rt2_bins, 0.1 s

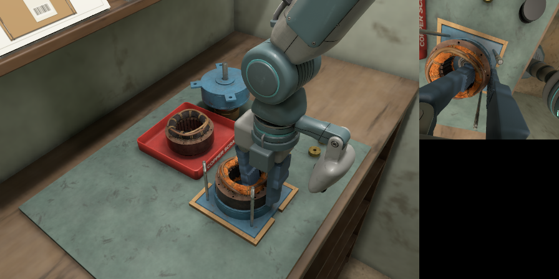R 451 -219 63, 0 0 -100, -93 37 0, 25. Camera 412 180 545, 25 -70 -66, -96 -28 -6

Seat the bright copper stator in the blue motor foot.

0 128 128 127 128 130 128 141
